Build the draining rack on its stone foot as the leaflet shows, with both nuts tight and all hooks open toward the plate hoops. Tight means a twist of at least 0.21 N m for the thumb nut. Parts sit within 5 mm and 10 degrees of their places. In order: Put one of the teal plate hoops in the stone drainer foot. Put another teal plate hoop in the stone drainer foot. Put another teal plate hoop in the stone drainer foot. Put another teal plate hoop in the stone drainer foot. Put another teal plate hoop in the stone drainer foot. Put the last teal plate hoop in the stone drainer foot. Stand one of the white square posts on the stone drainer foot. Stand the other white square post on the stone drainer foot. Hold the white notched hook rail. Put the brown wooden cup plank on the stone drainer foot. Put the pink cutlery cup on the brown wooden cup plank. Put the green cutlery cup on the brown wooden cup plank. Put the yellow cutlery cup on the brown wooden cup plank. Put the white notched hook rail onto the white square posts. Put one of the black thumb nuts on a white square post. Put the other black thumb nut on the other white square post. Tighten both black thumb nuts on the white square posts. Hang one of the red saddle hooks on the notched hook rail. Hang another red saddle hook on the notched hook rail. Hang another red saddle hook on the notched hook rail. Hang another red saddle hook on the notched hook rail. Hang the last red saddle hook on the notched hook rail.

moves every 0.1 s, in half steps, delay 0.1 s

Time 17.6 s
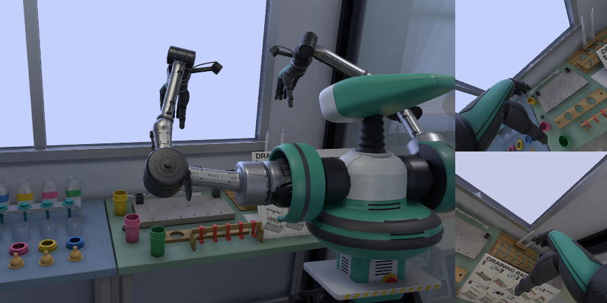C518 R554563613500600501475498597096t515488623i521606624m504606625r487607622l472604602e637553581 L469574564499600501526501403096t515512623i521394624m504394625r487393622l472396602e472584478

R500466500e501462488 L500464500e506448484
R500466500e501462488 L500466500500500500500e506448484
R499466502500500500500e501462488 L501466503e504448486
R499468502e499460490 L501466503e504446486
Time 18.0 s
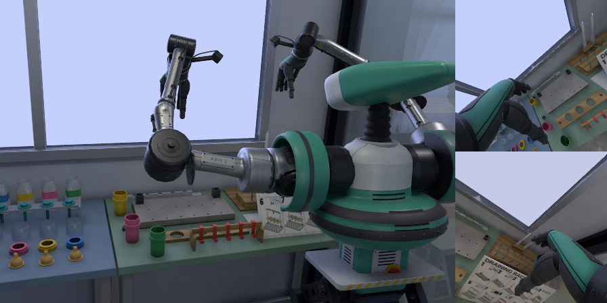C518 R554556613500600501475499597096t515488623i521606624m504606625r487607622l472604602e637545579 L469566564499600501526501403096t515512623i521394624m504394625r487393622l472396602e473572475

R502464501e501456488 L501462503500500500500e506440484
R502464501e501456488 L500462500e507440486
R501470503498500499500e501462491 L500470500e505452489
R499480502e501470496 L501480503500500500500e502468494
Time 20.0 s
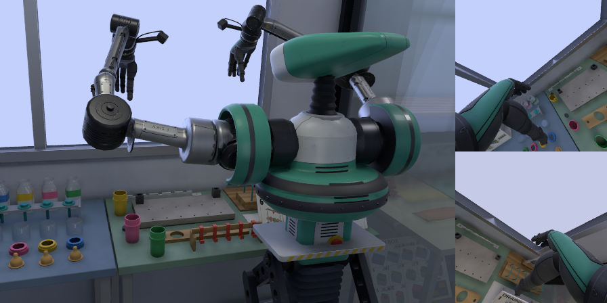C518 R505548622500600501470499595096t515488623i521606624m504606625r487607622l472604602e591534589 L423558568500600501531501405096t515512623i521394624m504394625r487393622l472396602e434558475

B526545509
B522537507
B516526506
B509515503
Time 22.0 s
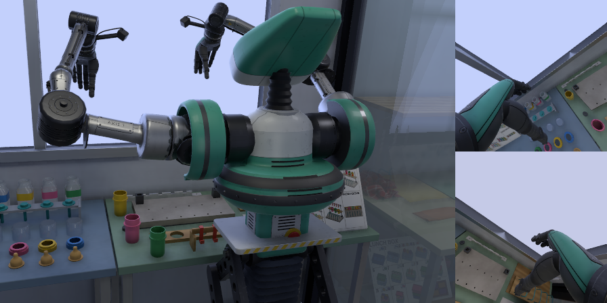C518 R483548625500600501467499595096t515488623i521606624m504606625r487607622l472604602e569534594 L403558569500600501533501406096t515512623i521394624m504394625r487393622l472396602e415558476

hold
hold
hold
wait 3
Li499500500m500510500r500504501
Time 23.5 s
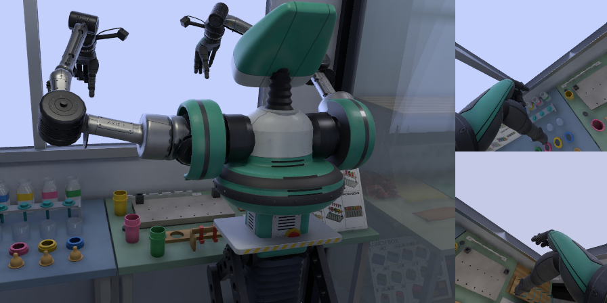C518 R483548625500600501467499595096t515488623i521606624m504606625r487607622l472604602e569534594 L403558569500600501533501406072t515512623i515395624m506456577r490461568l478462562e415558476

L498504501l501500498
L493512502501502496500r500499499l500500499
L488524507502504494500l500499499
L482536512500506492500
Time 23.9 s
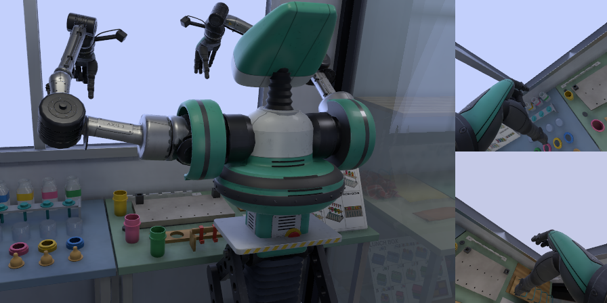C518 R483548625500600501467499595096t515488623i521606624m504606625r487607622l472604602e569534594 L402560569501600501532501405072t515512623i515395624m506456574r490460566l479462560e415559477

L479550517501508490500
L481562524501510488500
L485576533502514486500e490564530
L493588542502518484500e493578542
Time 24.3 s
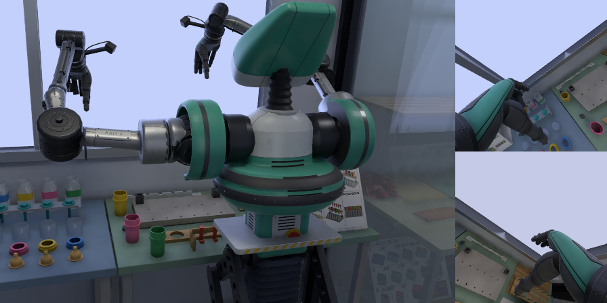C518 R483548625500600501467499595096t515488623i521606624m504606625r487607622l472604602e569534594 L397574574511599501524499403072t515512623i515395624m506456574r490460566l479461560e413572481

L508598556502522484500e498586555
L522606566500524484500e504582561
L543610578502528486500e510582569
L563610587501534488500e519578577
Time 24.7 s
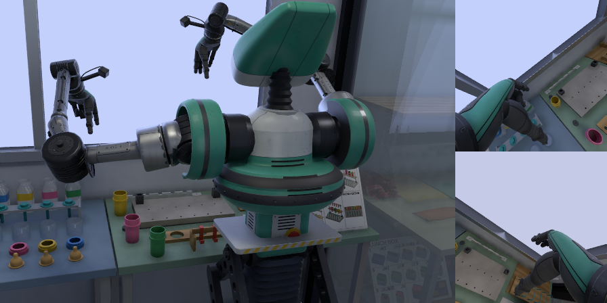C518 R483548625500600501467499595096t515488623i521606624m504606625r487607622l472604602e569534594 L402596588523597499506498400072t515512623i515395624m506456574r490460566l479461560e413590495

L588608596503538490500e529574586
L612600600505542491500e539568593
L633590600505544495500e547560595
L652576597507548498500
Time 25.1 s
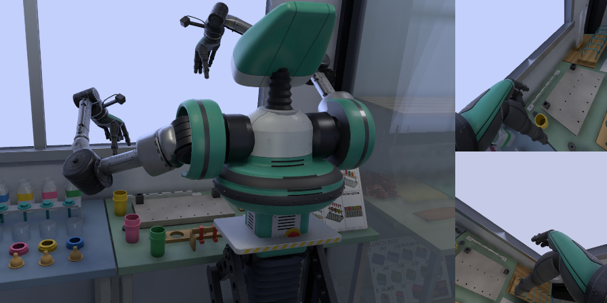C518 R483548625500600501467499595096t515488623i521606624m504606625r487607622l472604602e569534594 L424618610528596493475500403072t515512623i515395624m506456574r490460566l479461560e420604515

L666562590508550502500
L675548580511550505500
L679536567512550507500
L678526554512550507500
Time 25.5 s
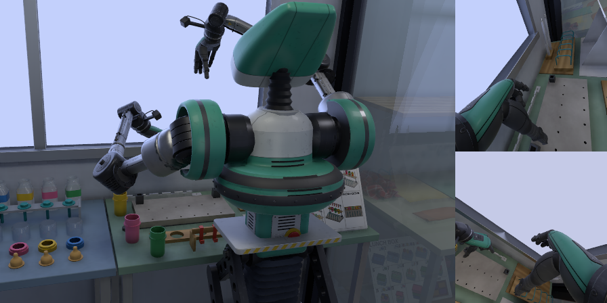C518 R483548625500600501467499595096t515488623i521606624m504606625r487607622l472604602e569534594 L455629626522597489445503417072t515512623i515395624m506456574r490460566l479461560e430609531

L669516541514548510500
L658508530516544510500
L643502522516540510500
L625498513514534510500
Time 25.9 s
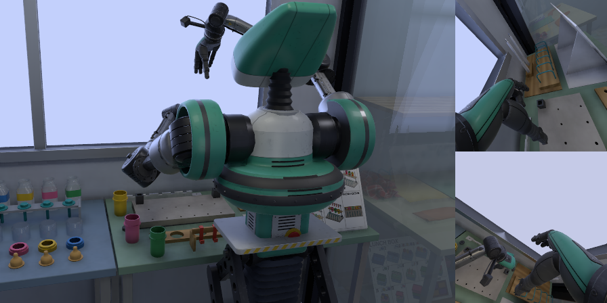C518 R483548625500600501467499595096t515488623i521606624m504606625r487607622l472604602e569534594 L490632636510599492419503441072t515512623i515395624m506456574r490460566l479461560e446610548

L606496506512530509500
L584496502510524509500
L562496500509518506500
L540498498505512503500
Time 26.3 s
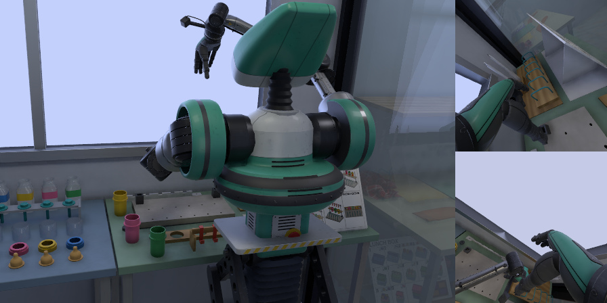C518 R483548625500600501467499595096t515488623i521606624m504606625r487607622l472604602e569534594 L512632638501600499408500461072t515512623i515395624m506456574r490460566l479461560e459607557

L521498497504506501500
hold
L500500500500500500500
hold
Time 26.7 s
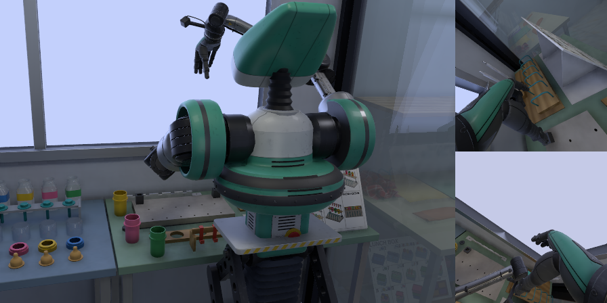C518 R483548625500600501467499595096t515488623i521606624m504606625r487607622l472604602e569534594 L514632638500600500407500464072t515512623i515395624m506456574r490460566l479461560e461607558

hold
L502500501t500497501i500508502
L504502501t500492502i500514502
L510504503t500489501i500516497
L515506506t500488500i500512493
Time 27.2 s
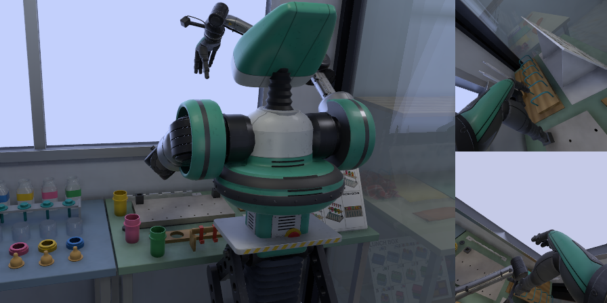C518 R483548625500600501467499595096t515488623i521606624m504606625r487607622l472604602e569534594 L515632638500600500407500464060t515507625i515406626m506456574r490460566l479461560e461607558

L519508507500502500500t500491498i500510486
L520510510t500491493i501511486
L522510510t500489485i501510490
L523510508t500490484i501510496
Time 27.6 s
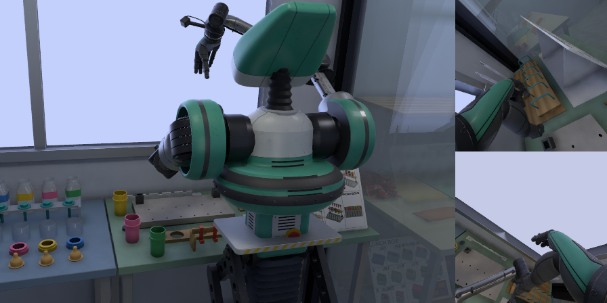C518 R483548625500600501467499595096t515488623i521606624m504606625r487607622l472604602e569534594 L519635640500600500407500464038t516492620i516423610m506456574r490460566l479461560e465606560

L521510508t500489489i501510499
L521510508500502500500t501489496i501505500
L522510510t502489499i501505500
L523512508t501495500i500502500e512488509
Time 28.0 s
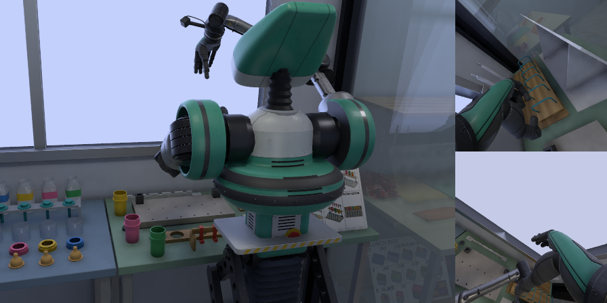C518 R483548625500600501467499595096t515488623i521606624m504606625r487607622l472604602e569534594 L523637642500600500406500465018t516478607i517433608m506456574r490460566l479461560e469605562

L521512508t500497498i501508497m500500498r500500498l500500498e508486508
L520510510502502501500t500502500i500501500m500500501r500501500l501500500e510486509
L523510508501502498500t501498500m500500501r500500501e516488509
L521510508t500499500i500500501m500500501r500500501l500500501e516488509
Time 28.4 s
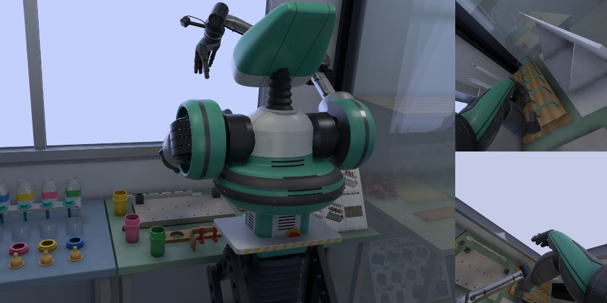C518 R483548625500600501467499595096t515488623i521606624m504606625r487607622l472604602e569534594 L527639644500600500406499466012t517474606i518438606m506456573r490460565l479461559e471602563

L521512508t500492497i501508497m500500497r500499498l500500498e515488506
L517516507500502500500t500499500i500501500m501500500r500499500l500500499e513490506
L511518505t500499501i499497501m500500501r500500501l500500501e509494505
L506520502l500500501e504498501
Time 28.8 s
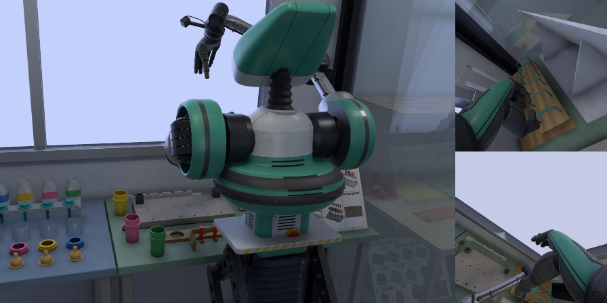C518 R483548625500600501467499595096t515488623i521606624m504606625r487607622l472604602e569534594 L531642646500600499406500466006t517469605i518440606m506457573r490459565l479461558e474600565

L504522501e502500499
L500524500i500499500e501502498
L501524498e498504499
L500520500e497500497
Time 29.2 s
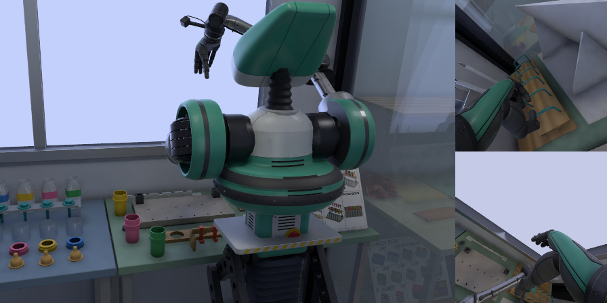C518 R483548625500600501467499595096t515488623i521606624m504606625r487607622l472604602e569534594 L532647647500600499406500467009t517470606i518436608m506457574r490460566l478461560e475600565

L500514500e498498499
L500508500e498496499
hold
hold
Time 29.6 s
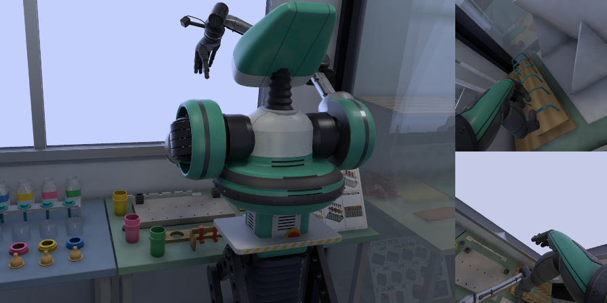C518 R483548625500600501467499595096t515488623i521606624m504606625r487607622l472604602e569534594 L531650647500600500406500467009t517470607i518435608m506457574r490460566l478461560e475599565

hold
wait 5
L498502499502500501500t500499500i500501500
L496508501t500496499i500503499m500500499r500500498l501500499
L493514502501498502500t500499500i500501500m500499500r500500499l501500500e494496500
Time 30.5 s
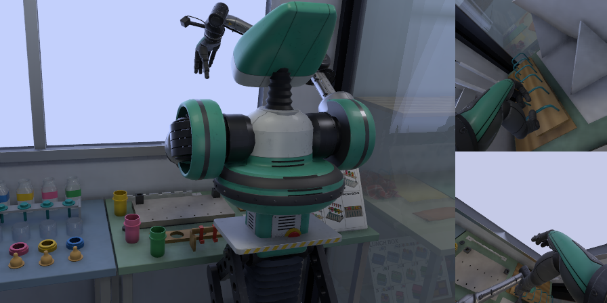C518 R483548625500600501467499595096t515488623i521606624m504606625r487607622l472604602e569534594 L531650647500600500406500467009t517470606i518435608m506457574r490460566l478461560e475600565

L491518504503498503500t500497499i500503499m500500499r500500499l500500499e493494502
L489518503t500501500i500501500m500500501r500500501l500500501e491496502
L493518502t500500499i500502499m500501500l500500501e498498501
L496516501t500501501i500500501m500500501e499498502
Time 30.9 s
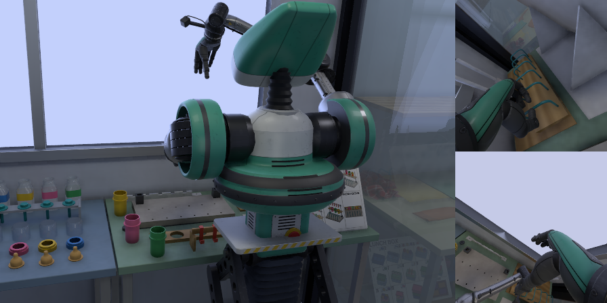C518 R483548625500600501467499595096t515488623i521606624m504606625r487607622l472604602e569534594 L529654647499600502406499466005t517467606i518438607m506457574r490460565l479461559e473599565

L500508500
hold
hold
L500500500t500497500i500503500
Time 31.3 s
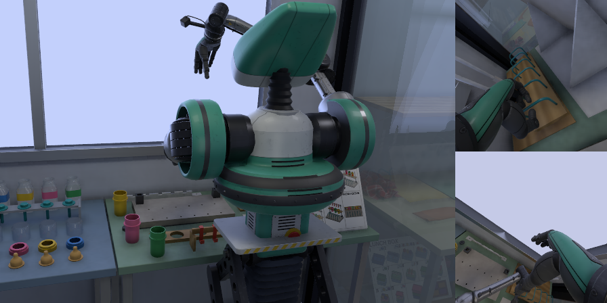C518 R483548625500600501467499595096t515488623i521606624m504606625r487607622l472604602e569534594 L529656648499600502406499466006t517468607i518438608m506457574r490460566l479461560e473599565

Lt500495500i500505500
Li500506500
Li501506500
Li501506500
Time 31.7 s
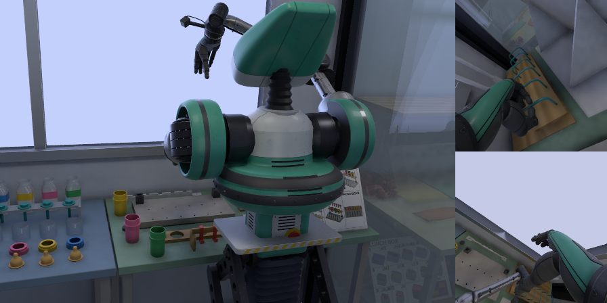C518 R483548625500600501467499595096t515488623i521606624m504606625r487607622l472604602e569534594 L529656648499600502406499466000t517464607i518444609m506457574r490460566l479461560e474599565

Lt500499499i501506499
Lt500501498i500502498l500500499
Lt501498497i501502497m500500498r500500498l500500498
Lt501496497i501503497m500500497r500500497l501500497
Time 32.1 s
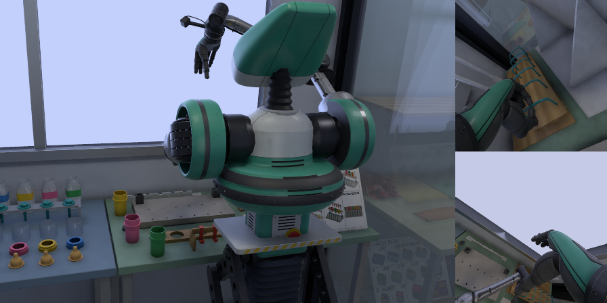C518 R483548625500600501467499595096t515488623i521606624m504606625r487607622l472604602e569534594 L529656648499600502406499466000t517465606i519446608m506457574r490460566l478461559e474599565

Lm500500497r500500497
Lt500495499i500504499m500500497r500500497l501499497
Lm500500497r500500497
Li500505498m500500497r500500497l500500498
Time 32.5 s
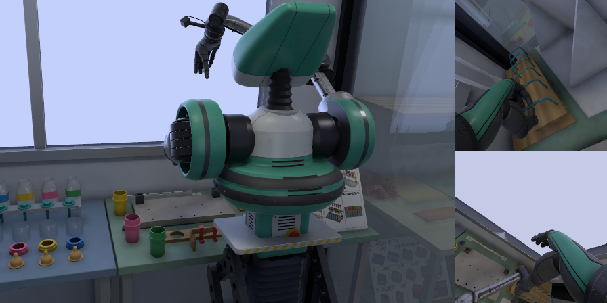C518 R483548625500600501467499595096t515488623i521606624m504606625r487607622l472604602e569534594 L529656648499600502406499466000t518463605i519447608m506456570r490460562l479460556e474599565

Lt501495498i501506497m500500497r500500497l500500498
Lm500500497l500500498
Lm500500497r500499497l500499498
L498498499
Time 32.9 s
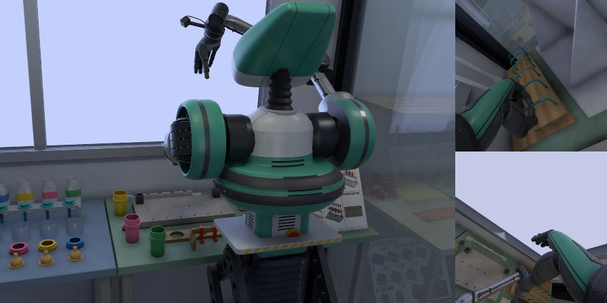C518 R483548625500600501467499595096t515488623i521606624m504606625r487607622l472604602e569534594 L529656648499600502406499466000t518463606i519447608m507456566r490460558l479460553e474599565

Lm500499497l500499498
Lr499499499
hold
hold
L502494499r500498499l500499500
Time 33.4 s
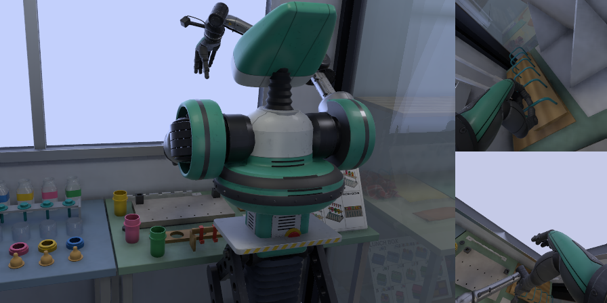C518 R483548625500600501467499595096t515488623i521606624m504606625r487607622l472604602e569534594 L529656648499600502406499466000t518463606i519447608m507455563r490458557l478459551e473599565

L502488499e493488504
L500478500e488478507
L498468499499500502500e486474507
L498458499e486474507
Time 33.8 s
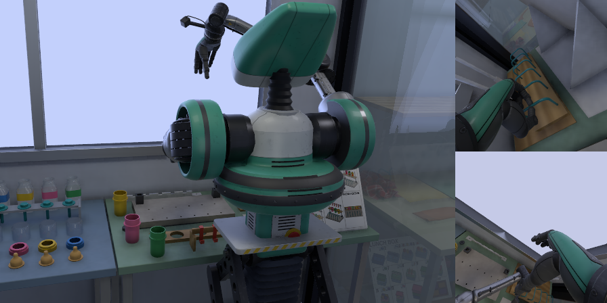C518 R483548625500600501467499595096t515488623i521606624m504606625r487607622l472604602e569534594 L529653648498600502406499466000t518463606i519447608m507455563r490457556l478458551e471595566

L499454498
L500460500
L500470500
L500484500
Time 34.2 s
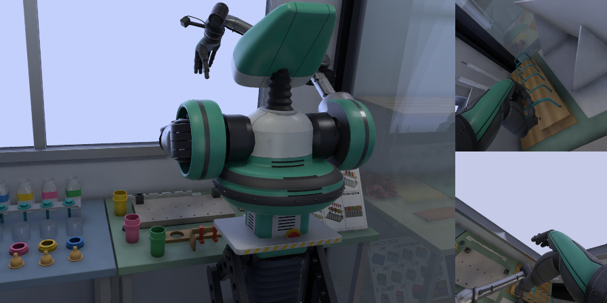C518 R483548625500600501467499595096t515488623i521606624m504606625r487607622l472604602e569534594 L529644648498600502406499465000t518463606i519447608m507455563r490457556l478458551e469591567

L500494500
hold
hold
L490498491
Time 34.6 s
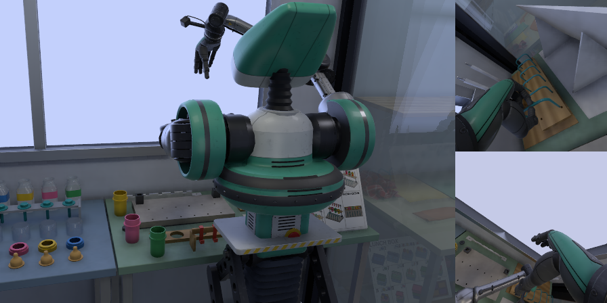C518 R483548625500600501467499595096t515488623i521606624m504606625r487607622l472604602e569534594 L529643648498600502406499466000t518463606i519447608m507455563r490457556l478458551e469591567

L477494477
L457492459
L440490445
L427492431e396502449
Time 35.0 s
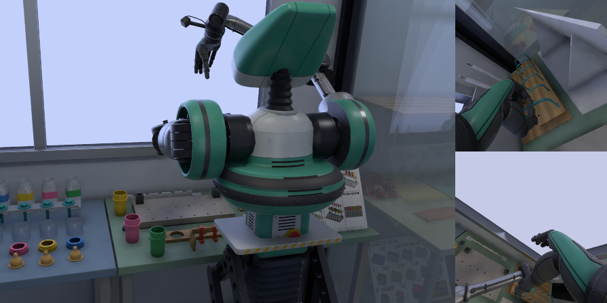C518 R483548625500600501467499595096t515488623i521606624m504606625r487607622l472604602e569534594 L524642643498600502406498466000t518463606i519447608m507455563r490457556l478458551e460592564

L421496423499498498500
L426506428
L439516440
L459522460
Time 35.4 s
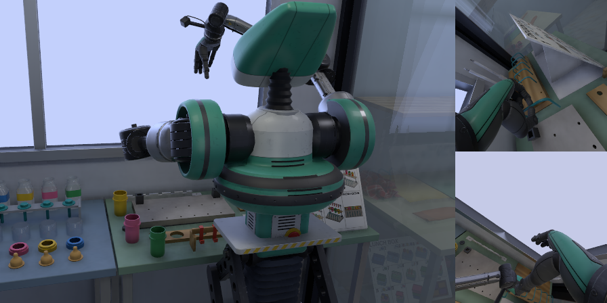C518 R483548625500600501467499595096t515488623i521606624m504606625r487607622l472604602e569534594 L508643626499600502407500464000t518463606i519447608m507455563r490457556l478458551e437594549

L477526477
L490522491
L499514496
L501506498
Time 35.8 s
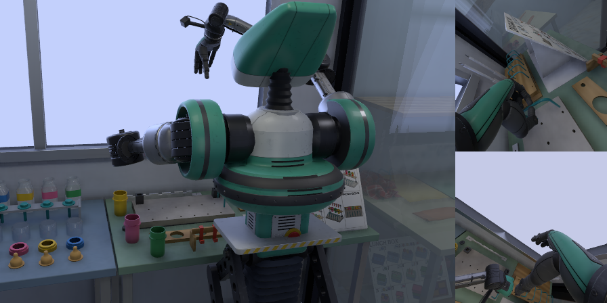C518 R483548625500600501467499595096t515488623i521606624m504606625r487607622l472604602e569534594 L503647621499600501406500465000t518463606i519447608m507455563r490457556l478458551e434596546

hold
hold
hold
hold
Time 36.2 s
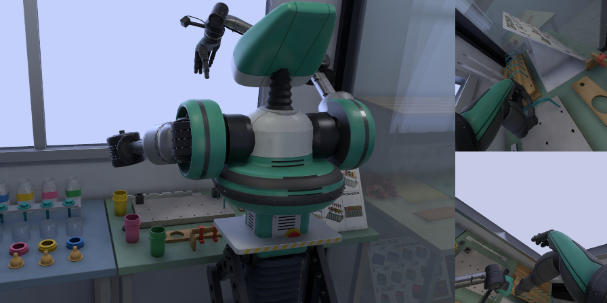C518 R483548625500600501467499595096t515488623i521606624m504606625r487607622l472604602e569534594 L503648621499600501406500465000t518463606i519447608m507455563r490457556l478458551e434596546

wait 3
L500500500
hold
L496500501
L493500502499498502500
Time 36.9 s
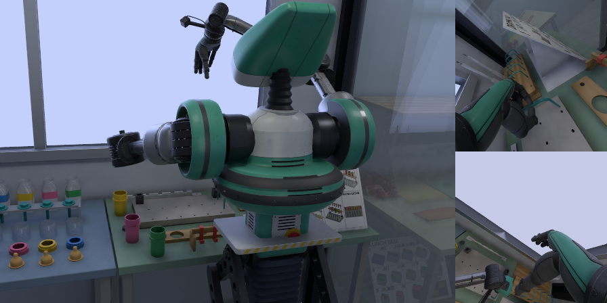C518 R483548625500600501467499595096t515488623i521606624m504606625r487607622l472604602e569534594 L503648621499600501406500465000t518463606i519447608m507455563r490457556l478458551e434596546

L488502505
L491504504
L493506502499500502500
hold
